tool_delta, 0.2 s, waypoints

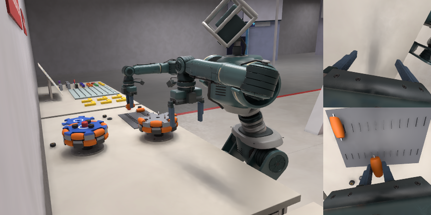R -207 392 1564, -1 100 0, 56 1 -83, 28. L 82 306 951, 0 100 1, 90 0 44, 110. Base. Camera 480, -1 26 97, 100 4 0

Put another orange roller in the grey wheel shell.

R487556483499500489473 L500500500 B500500500
